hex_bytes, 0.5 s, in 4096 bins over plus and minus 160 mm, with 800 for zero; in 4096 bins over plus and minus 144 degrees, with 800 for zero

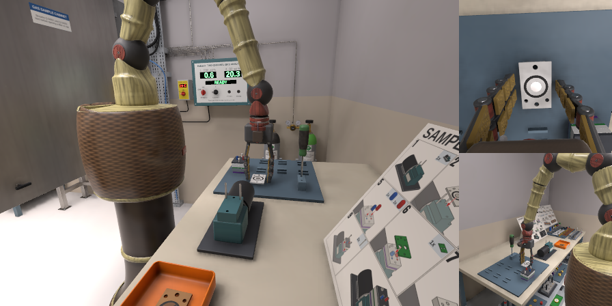R 93 299 748, -1 100 1, -97 -1 23, 63. Camera 336, -1 28 96, 100 3 0

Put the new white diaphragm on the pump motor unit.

7F67FF7FE7FF807800A7B
